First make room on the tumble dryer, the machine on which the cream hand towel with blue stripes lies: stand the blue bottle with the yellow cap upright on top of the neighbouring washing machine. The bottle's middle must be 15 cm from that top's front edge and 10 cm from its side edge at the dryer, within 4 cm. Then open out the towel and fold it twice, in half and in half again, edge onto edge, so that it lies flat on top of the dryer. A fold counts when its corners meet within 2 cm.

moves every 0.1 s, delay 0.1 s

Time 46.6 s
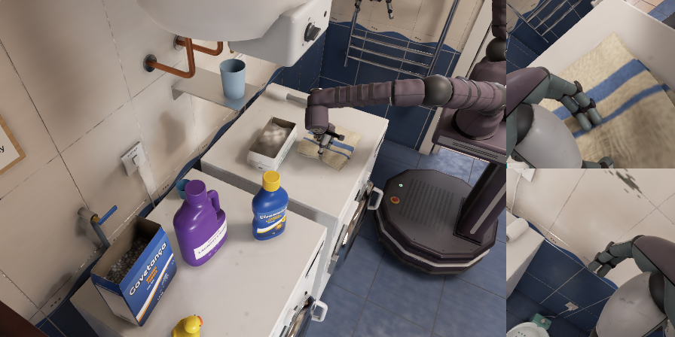C547 R622669619500600500413500549114t515475637i523609641m506609641r491532570l478532563e737623631 L570758515499600500451500413027t516477638i523435639m506435638r491467565l478467559e640671489

L503502502t501480495i499512498m500510498r500499497l500499497
L503501503t501485496i499512498m500508499r500499497l500499497
L503502502t502485496i499513497m500507499r500499497l500499497
L503502503t502485496i499514497m500506500r500499497l500499497
Lt502484495i498515496m500505500r500499497l499499498
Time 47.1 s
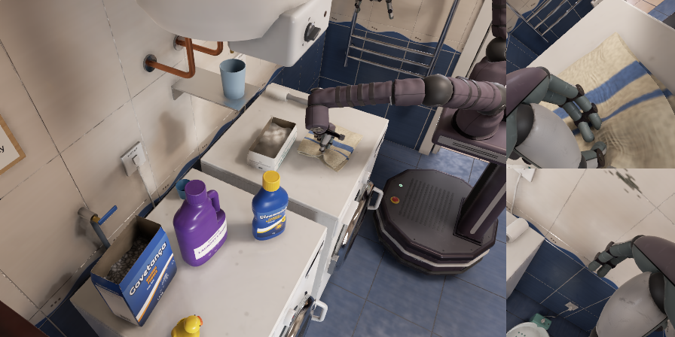C547 R622669619500600500413500549114t515475637i523609641m506609641r491532570l478532563e737623631 L571758516499600500451500413008t515467637i523439640m506448636r491466561l478466554e640671489

L503503503t503484495i498515496m500504499r499499498
Lt501491497i499508498m500506499r499499498l499499499
L503501502500500500500t501490497i499508498
L503502502t502489497i499508498m499506499
L503502502t502487496i498508498m499506498
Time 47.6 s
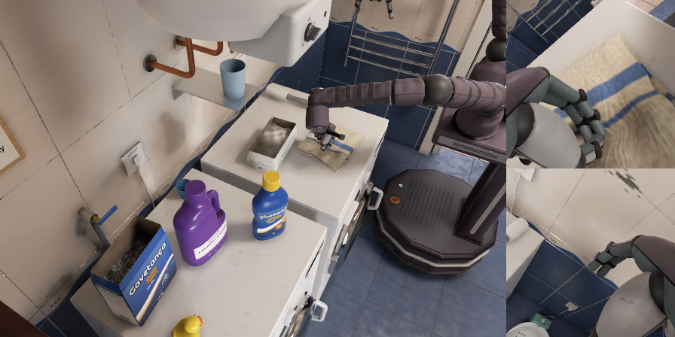C547 R622669619500600500413500549114t515475637i523609641m506609641r491532570l478532563e737623631 L571759516499600500451500413000t515458635i523451638m506452637r490464557l477465552e640671489

L503502502t502486495i498509497m500507497
L503502503t502485495i498509497
Lm500506498
Li498509497
Lt502484493i498510496m499506497
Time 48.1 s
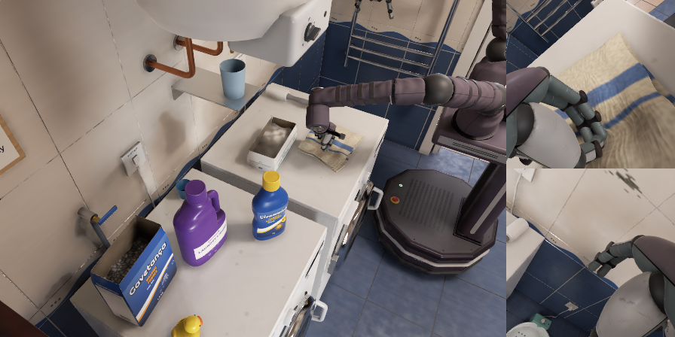C547 R622669619500600500413500549114t515475637i523609641m506609641r491532570l478532563e737623631 L571758517499600500451500413000t515459637i523453639m506455637r490464557l477465552e640670489

Lt502483493m499507497
hold
L503503501
hold
hold
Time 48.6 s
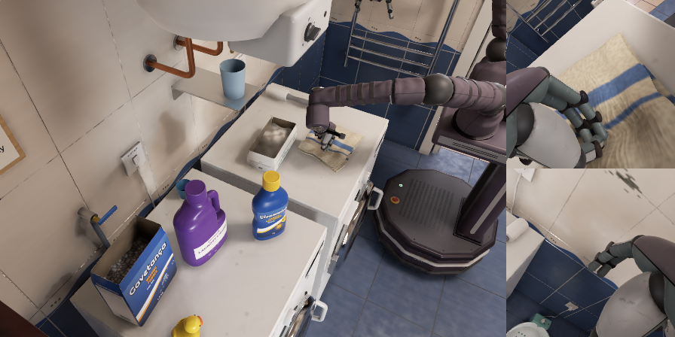C547 R622669619500600500413500549114t515475637i523609641m506609641r491532570l478532563e737623631 L571758517499600500451500413000t515459637i523454639m505456637r490464557l477465552e640670490

L499492499501498499500t502483494m500505497
L497485497503495498500t501496499i500499500m501495501r501501503l501501502
L495482496504493498500t500522504i501484502m501478503r501502506l501502505
L495485495504492498500t500536503i501472501m501466503r501505509l501504508
L496490496503495498500t499538502m500474502r500503509l501503507
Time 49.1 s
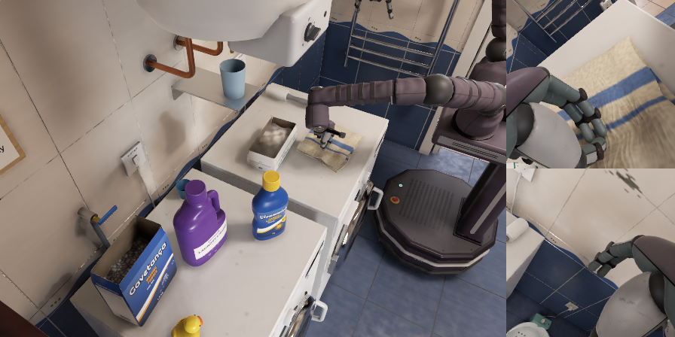C547 R622670619500600500413500549114t515475637i523609641m506609641r491532570l478532563e737623631 L570755516501600503456503410013t516470640i524442641m506441640r491466562l478467556e641670489

Li499480500m500483500r500501507l500501505
hold
hold
hold
hold
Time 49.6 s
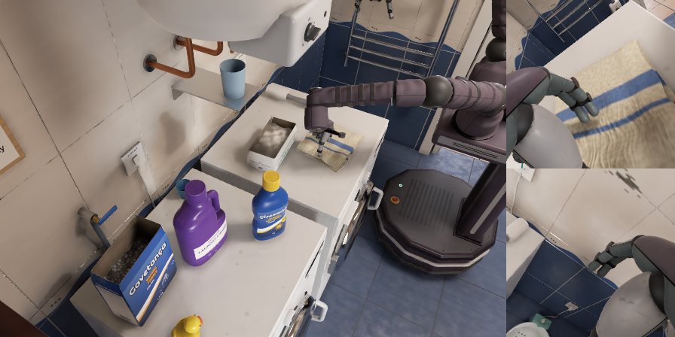C547 R622669619500600500413500549114t515475637i523609641m506609641r491532570l478532563e737623631 L569753516503600505459506409068t515500640i523417641m506417641r491468570l478468562e640672489

hold
hold
hold
hold
hold
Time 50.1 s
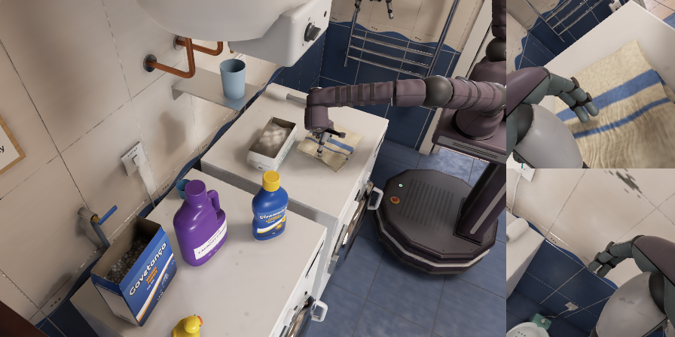C547 R622669619500600500413500549114t515475637i523609641m506609641r491532570l478532563e737623631 L569753516503600505459506409068t515500640i523416641m506417641r491468570l478468562e640672489

hold
hold
hold
hold
hold
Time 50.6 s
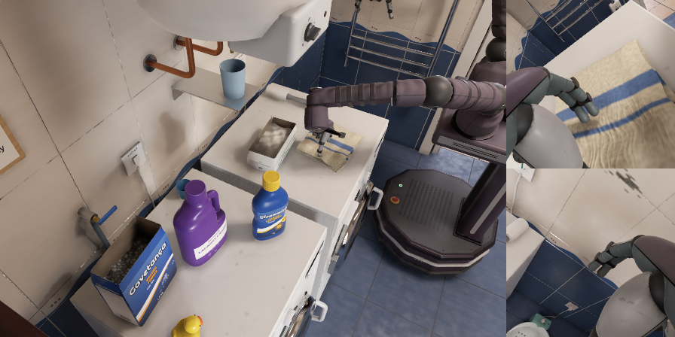C547 R622669619500600500413500549114t515475637i523609641m506609641r491532570l478532563e737623631 L569753516503600505459506409068t515500640i523416641m506417641r491468570l478468562e640672489

hold
L500499504500503501500t500506500i500494500m500494500
L499500507499507501500
L499502509499510501500
L499503507499510501500
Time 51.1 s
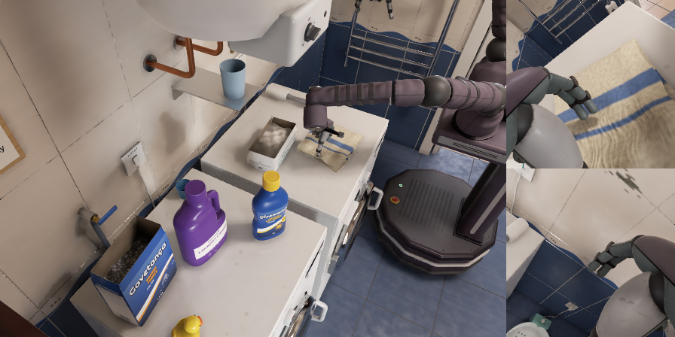C547 R622669619500600500413500549114t515475637i523609641m506609641r491532570l478532563e737623631 L569753517502600504455505411079t515505640i523411641m506411641r491468570l478468562e640672490

L500505504
L501506502500504500500
L502507500
L502508500
L501508500
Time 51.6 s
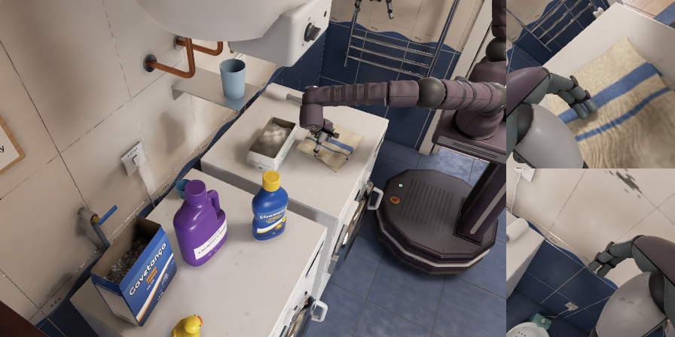C547 R622669619500600500413500549114t515475637i523609641m506609641r491532570l478532563e737623631 L568756518502600504448505415080t515506640i523411641m506411641r491468570l478468562e637675492

L501506500
L501504500t500499500
hold
L501503500500500500500
hold
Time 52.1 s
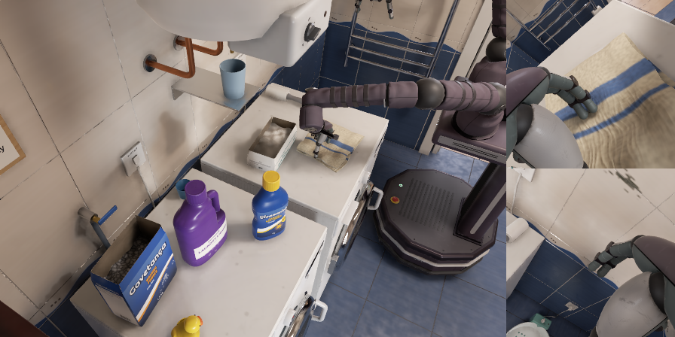C547 R622669619500600500413500549114t515475637i523609641m506609641r491532570l478532563e737623631 L568758518502600504448504415080t515506640i523410641m506410641r491468570l478468562e637676492

hold
L502502501t500494500i500505500m500506500
Lt500488500i500511500m500512500
L503503502t500488500i500512500m500512500
L503503503t500488500i500512500m500512500
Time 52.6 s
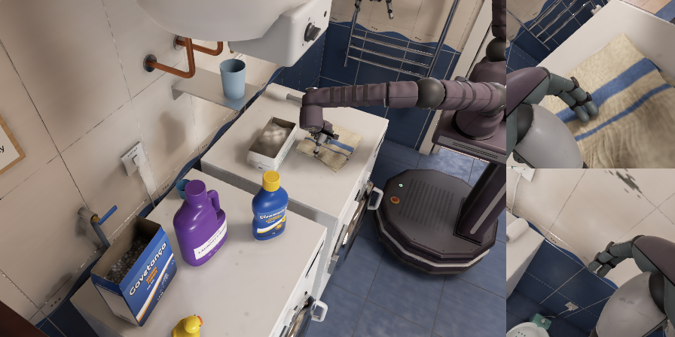C547 R622669619500600500413500549114t515475637i523609641m506609641r491532570l478532563e737623631 L568758518502600503448504415067t515500639i524417641m506418641r491468570l478468562e637676492

L503503503t500490500i500506500m500505500
L503503503t501491501i500506500m500505500
L503503503t501494501i500502500m500501500
L504503503t501494500i500507499m500506499r500499498l500500499
L504503503t502482498i499512497m499511497r500500496l500500497
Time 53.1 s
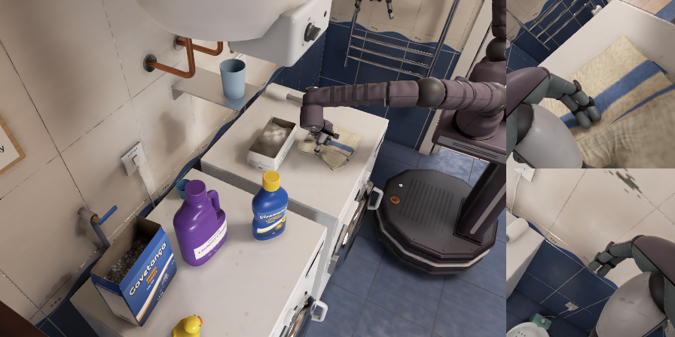C547 R622669619500600500413500549114t515475637i523609641m506609641r491532570l478532563e737623631 L569758519502600503448504415051t514493640i524426641m507427640r491468570l478468562e637675492

L504503503t502474496i498516496m499515496r500500496
Li499513497m500512497r500500496l500499497
L503502502t501487498i500509499m500508499r500499496l500499497
Lt500497500i500505501m500505501l500499497
Lt500501500r500499497l500499497
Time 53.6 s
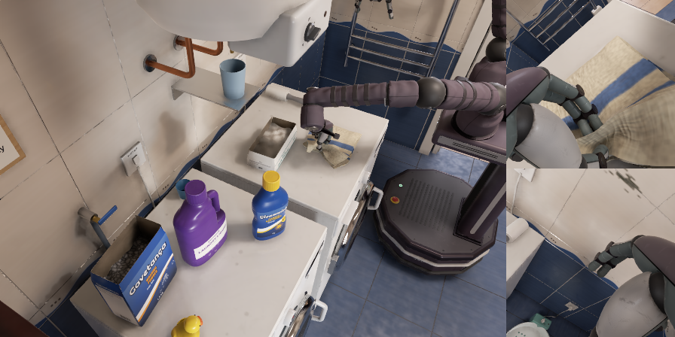C547 R622669619500600500413500549114t515475637i523609641m506609641r491532570l478532563e737623631 L569758520502600503448504415013t515472638i523443638m506443638r491467563l478467557e637675492

Lt500501501i500503501m500503501r500499497l500499497
Lt500502501m500502501r500499497l500499497
Lt500502501i501501501r499498498l499499499
L501502500i501501501r500499501l500500501
Lt500504501i501498501m500498501r500500502l500500502
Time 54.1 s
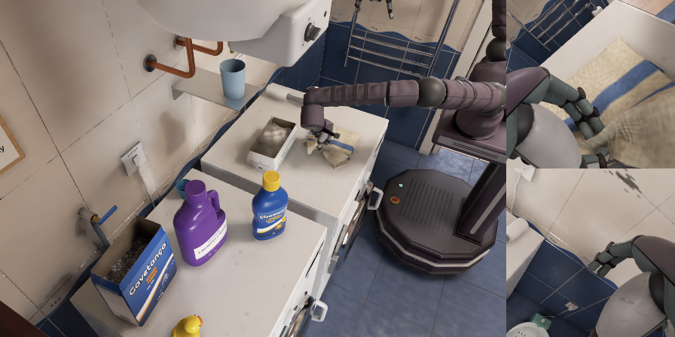C547 R622669619500600500413500549114t515475637i523609641m506609641r491532570l478532563e737623631 L569758520502600504448504415014t515474638i523445640m506445639r491465560l477466554e637675492

L501502499t500516502i501483502m500484503r500502505l500501504
Lt500526502i500473502m500474502r500503508l500502507
L501503499t500529501i500471501m500471501r500502508l500502507
L501504499t501525499i499472498m500472499
L501504498t500523497i500478497m500479498
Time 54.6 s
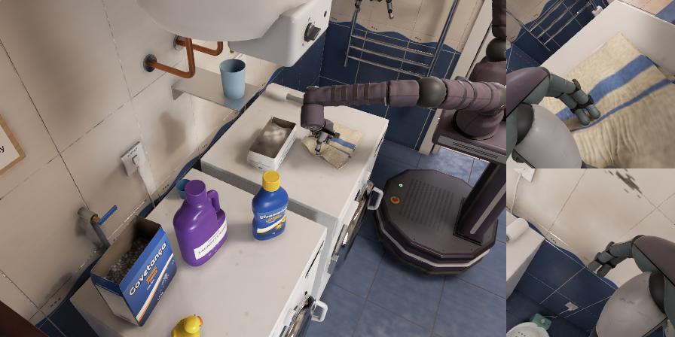C547 R622669619500600500413500549114t515475637i523609641m506609641r491532570l478532563e737623631 L569758520502600504448504415072t515500640i523413641m506413641r491468570l478468563e637675492

L501504497t500519497i500485498m500485498
L500503497t500515497i500493499
Lt501502500i500501501
L501502498t501489502i500508501m500505501r500500499l500500499
L501501498t501480502i500512501m500510501r500500496l500500497
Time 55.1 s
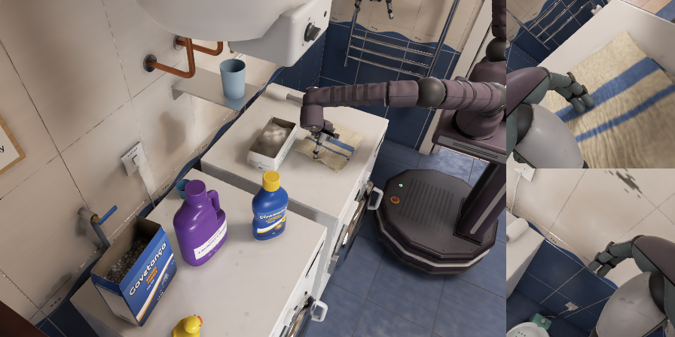C547 R622669619500600500413500549114t515475637i523609641m506609641r491532570l478532563e737623631 L569758519502600503448504415100t515514638i523400640m506399639r491468570l477468563e637675492

Lt501473502i500514501m500513501
L501503499t501478501i500511501m500510500r500500496l500499497
L501503500t501485500i500509500m500510500r500499496l500499497
L501502500t501493499m500506500l500499497
L501502500t500498499m500503500r500499497l500499497
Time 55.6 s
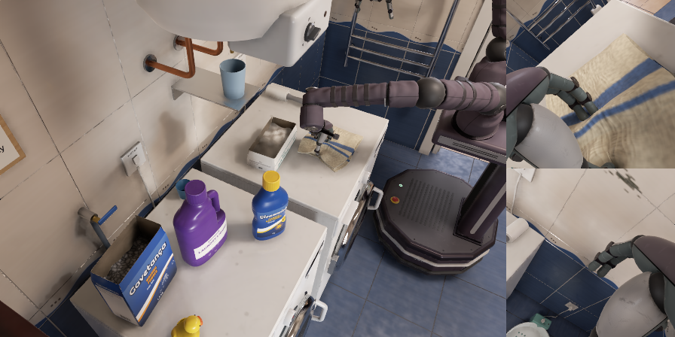C547 R622669619500600500413500549114t515475637i523609641m506609641r491532570l478532563e737623631 L568758518502600503448503415058t515490640i523417641m506415640r491467564l477467558e637675492

Lt500501500i500501500r500499497l500499497
L501502499t500502500r500499498
Lr500499500
L500502498t500502500r500500502l500500502
Lt500503500r500501503l500501503
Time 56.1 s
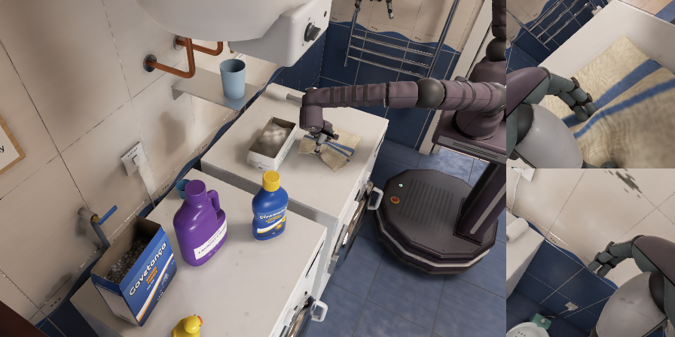C547 R622669619500600500413500549114t515475637i523609641m506609641r491532570l478532563e737623631 L568758518502600504448504415057t515490640i524418641m506416640r491466561l477466554e637676492

Lm500500501r500501504l500501503
L501501499l500501503
Lt500503500r500501503
Ll500501502
Lr500501502
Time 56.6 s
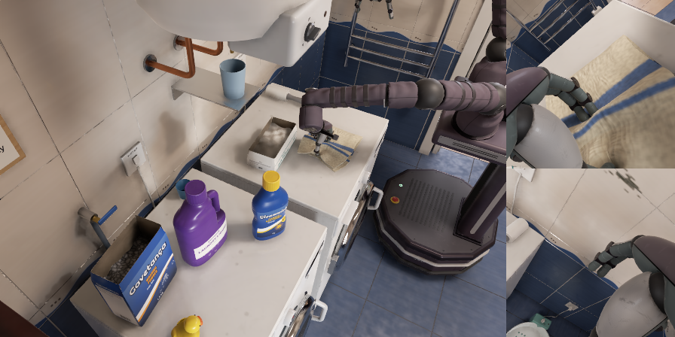C547 R622669619500600500413500549114t515475637i523609641m506609641r491532570l478532563e737623631 L568758518502600504448504415059t515491639i524418641m506416640r491467566l477468559e637676492

Ll500500501
Lr500500501l500500501
Lt500503500
L501498500t500501500
L501491500t500498501i500502500m500502500r500499498l500499499
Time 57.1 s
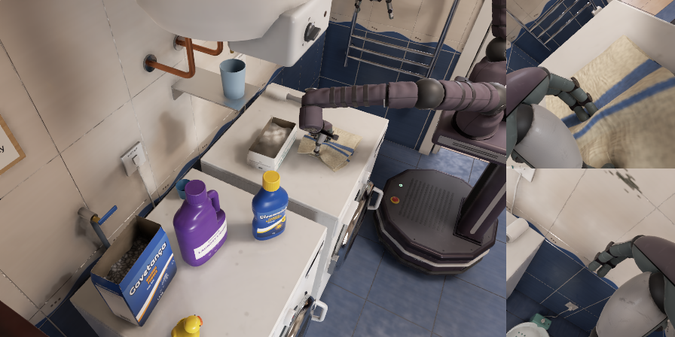C547 R622669619500600500413500549114t515475637i523609641m506609641r491532570l478532563e737623631 L568758518502600504448504415060t515492639i524418641m506416640r491468568l478468561e637676492

L501484499r500499497l500499497
L502478500t500497500i500502500r500499496
L502477500t500499500r500499497l500499497
L502483501t500507500m500502500r500501505l500501504
hold
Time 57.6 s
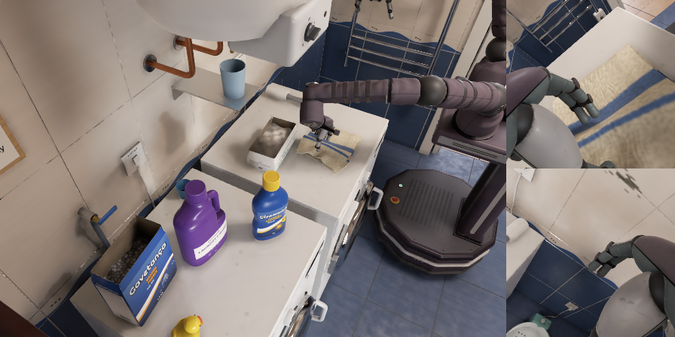C547 R622669619500600500413500549114t515475637i523609641m506609641r491532570l478532563e737623631 L568751518502600504448504415055t515489640i524420641m506418640r491466564l477467557e638673492

Lr500501505
hold
hold
L502498501
L501497501
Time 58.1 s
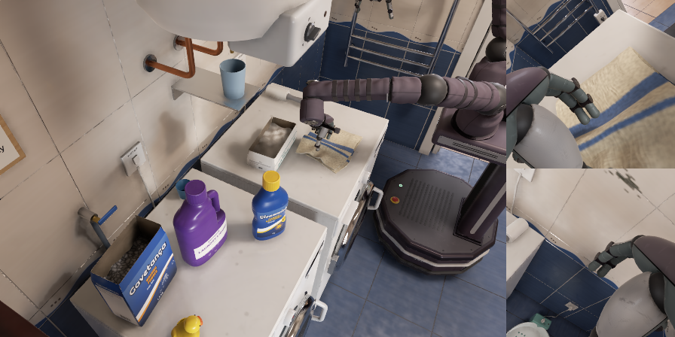C547 R622669619500600500413500549114t515475637i523609641m506609641r491532570l478532563e737623631 L568750518502600504448504415061t515496640i524420641m506420641r491468570l478468562e638673493

L501496501
L501497501
hold
hold
L501500490499502501500t500494500i500505500m500505500
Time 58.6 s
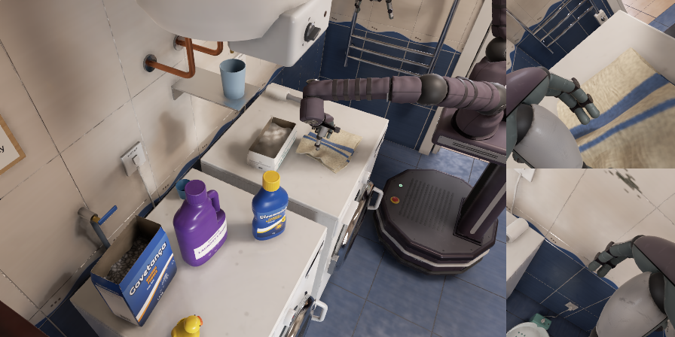C547 R622669619500600500413500549114t515475637i523609641m506609641r491532570l478532563e737623631 L568749518502600504448504415061t515496640i524420641m506420641r491468570l478468562e638672493

L501501479498503501500
L500505470498504501500i500505500m500505500
L500509469498504501500m500503500
L500513477498503501500
L501514487t500503500
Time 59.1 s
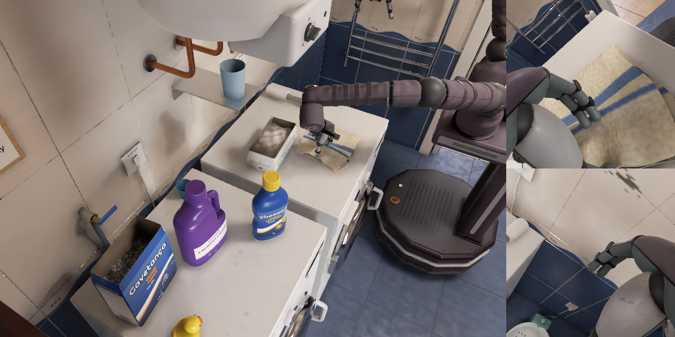C547 R622669619500600500413500549114t515475637i523609641m506609641r491532570l478532563e737623631 L568752509501600502444502417049t515490640i524426641m506426640r491468570l478468562e638675491

L501515496t500498499i500503499m500503499r500500499l500500499
L501513500t500499500i500501500m501500500r500500501l500500501
L501509501t500496500i500502500m500502500r500500499l501500500
Lt500499500i500499500m500499500r500500501l500500501
Lt500501500m500499500
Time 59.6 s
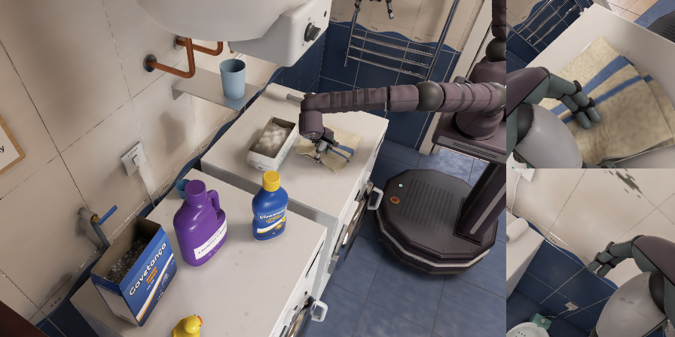C547 R622669619500600500413500549114t515475637i523609641m506609641r491532570l478532563e737623631 L567757507501600501443501418045t515488640i523428640m506428640r491468570l478468562e637678491

Lt500501500i500498500
L502499500m500498501
Li500498501
hold
hold
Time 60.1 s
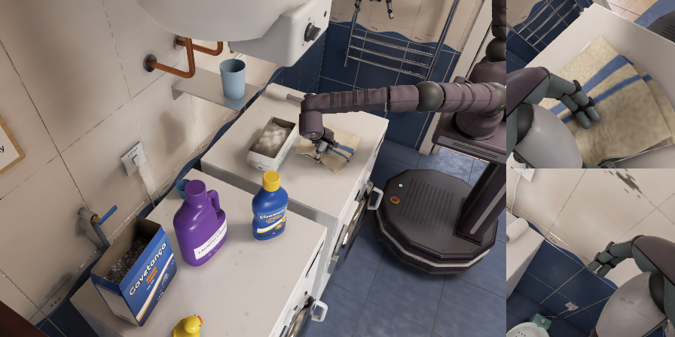C547 R622669619500600500413500549114t515475637i523609641m506609641r491532570l478532563e737623631 L567757506501600501443501418048t515489640i523426641m506426641r491468571l478468563e637678491

Li501499500
Lt500495500i500505500m500505500
L502500502501500500500
L503501503502500500500t500497500i500505500m500505500
L503501503t500497500i500505500m500505500
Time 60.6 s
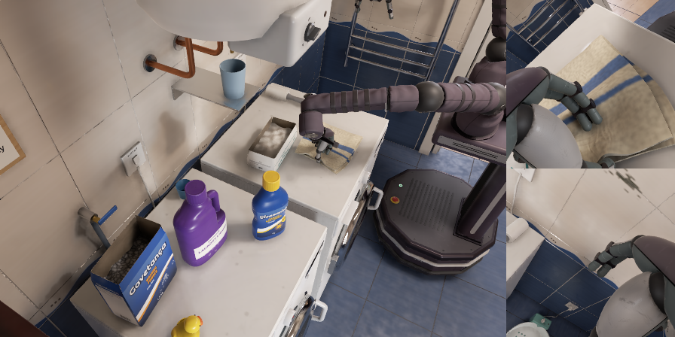C547 R622669619500600500413500549114t515475637i523609641m506609641r491532570l478532563e737623631 L568757507501600501443502418040t515486640i523430641m506431641r491468571l478468563e637678491

L503500503t500497500i500505500m500505500
L503499503t500496500i500505500m500505500
L503500503t500495500i500506500m500506500
L503500503t500495500i500506500m500505500
L504500503t500494500i500506500m500506500
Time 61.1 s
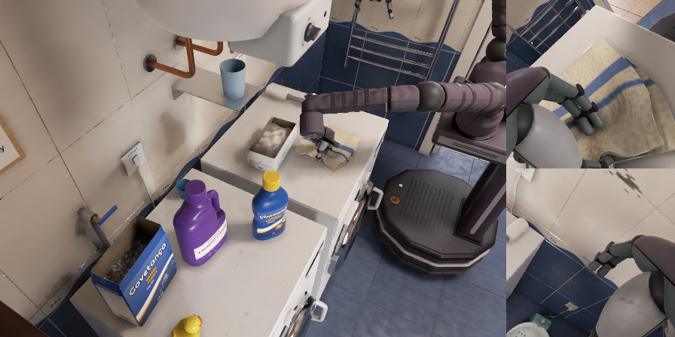C547 R622669619500600500413500549114t515475637i523609641m506609641r491532570l478532563e737623631 L568758508501600503443503418031t515484640i524437641m507438641r491468571l478468563e637678490

L504500503i500506500m500506500
L504500503t500494499i500506499m500506499
L503500503t500493499i500506499m500506499
L503500503i500506500m500506500
L503500503t499494500i500505500m500505500
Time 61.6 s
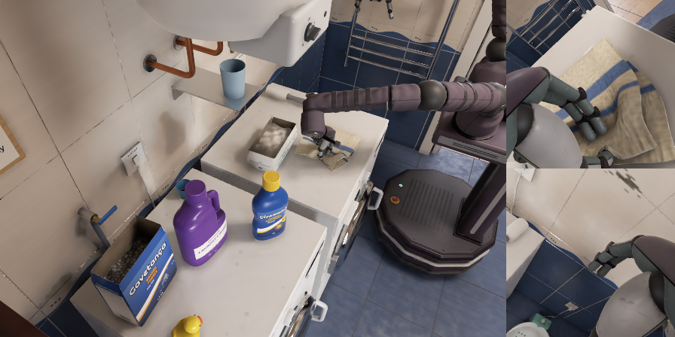C547 R622669619500600500413500549114t515475637i523609641m506609641r491532570l478532563e737623631 L569758509501600503443503418017t516478640i524446641m507446641r491468571l478468563e638676490

L503500503i500506500m500506500
L503500503t498494500i500506500m500506500
L503500502t499494500i500505500m500505500
Lt500494500i500506500m500506500
Lt500493500
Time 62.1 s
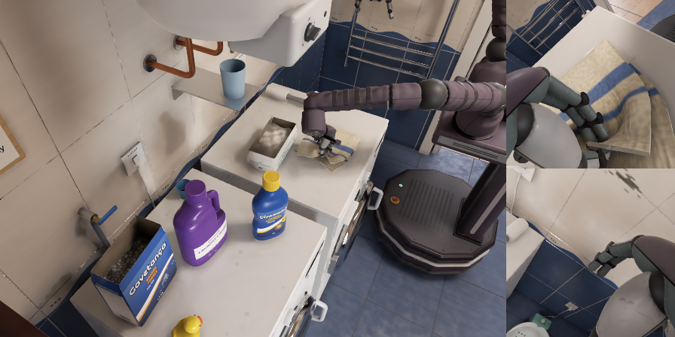C547 R622669619500600500413500549114t515475637i523609641m506609641r491532570l478532563e737623631 L570757511501600503443503418003t515472640i524454641m507454641r491468571l478468563e638675490

Lt500491498i499503498m499504498r500500499l500500499
Lt501479494i497509496m498509495r500500496l500500497
Lt502470489i495513493m498514492
Lt502469489i494515493m499515492r500500496l500499497
Lr500499496l500499497
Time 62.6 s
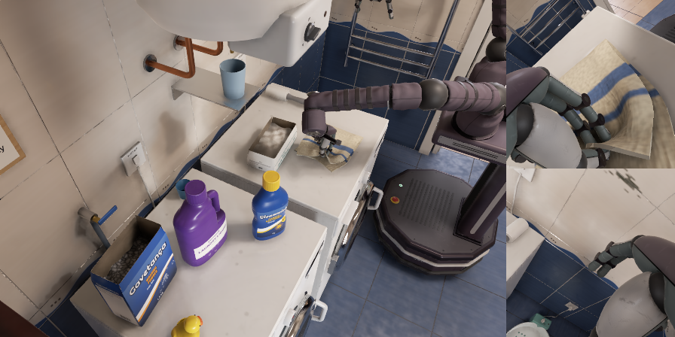C547 R622669619500600500413500549114t515475637i523609641m506609641r491532570l478532563e737623631 L570757511501600503443503418000t515471641i524456641m504456641r491468567l478468560e638675490

Ll500499497
Li497515492r500499497l500499497
L501498501t504469488r500499497l500499497
L504487504499500501500r500499497l500499497
L507472510498500501500i494514493r500499497l500499497
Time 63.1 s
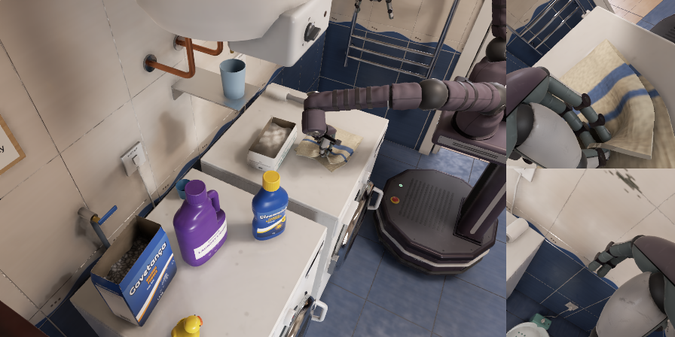C547 R622670619500600500413500549114t515475637i523609641m506609641r491532570l478532563e737623631 L570757511501600502443503418000t515471641i525456641m504457641r491466561l477466555e638675490

L512457519496499502500r500499497
L516449528496499503500r500499498l500499498
L522451537495499503500m501513492r500498499
L526457545495499503500
L529463550495499503500
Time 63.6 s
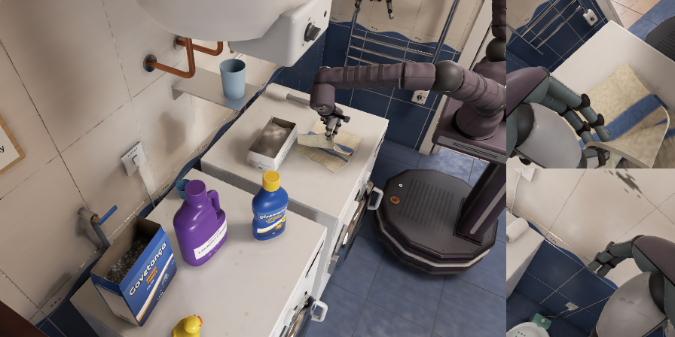C547 R622669619500600500413500549114t515475637i523609641m506609641r491532570l478532563e737623631 L576740520498600497444496417000t515471641i524455642m506457640r491464558l477465552e645661492

L530468554496499503500
L532474556496499503500
L533480557496499503500
L534489559495498503500
L535497559495498503500
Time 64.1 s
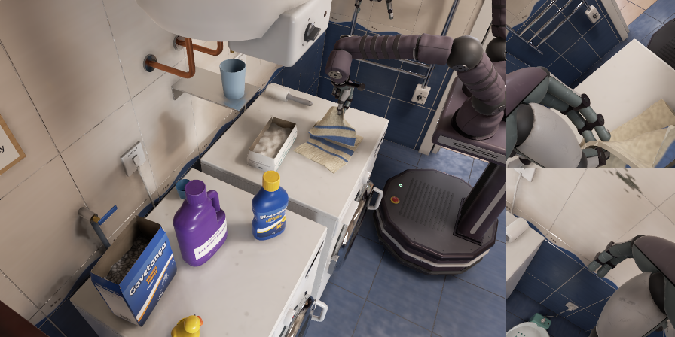C547 R622669619500600500413500549114t515475637i523609641m506609641r491532570l478532563e737623631 L588729543493599490446488417000t515471640i524455642m506458640r491463558l477465551e655645498

L535505559495499503500
L534511558496499503500
L533516556496499503500
L532519554496499503500e494500517
L530523551496499503500
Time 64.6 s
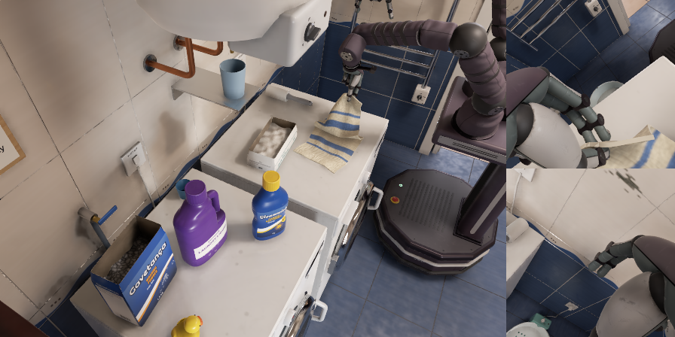C547 R622669619500600500413500549114t515475637i523609641m506609641r491532570l478532563e737623631 L601733567490598482448479417000t515470640i524455642m506458640r491463558l477465551e659639506

L528526548497499503500
L527529545497499503500
L525531542497499503500
L524532540497499503500
L523533539496499503500
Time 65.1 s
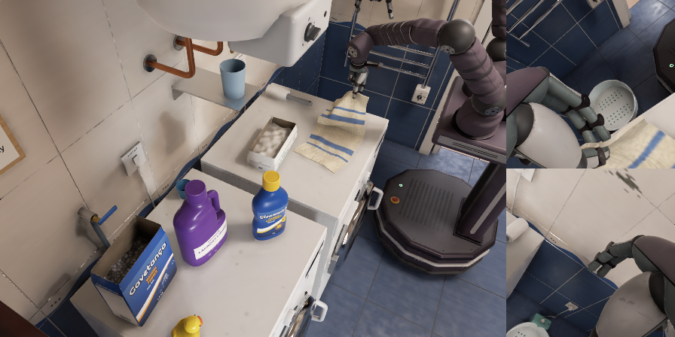C547 R622669619500600500413500549114t515475637i523609641m506609641r491532570l478532563e737623631 L612745586487596476451473417000t515470640i524456642m506458640r491463558l477465551e654640515

L523534538
L523534538497499502500
L521531534497499502500
L518526530497499503500
L512517520
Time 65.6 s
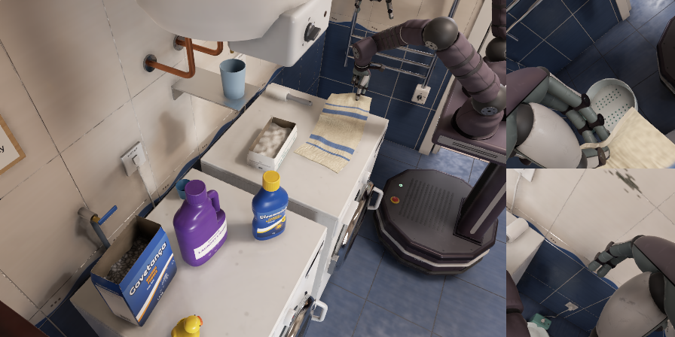C547 R622669619500600500413500549114t515475637i523609641m506609641r491532570l478532563e737623631 L621760602484594470453466418000t515470640i524456642m506458640r491463558l477465551e648646531

hold
hold
hold
hold
L501499500
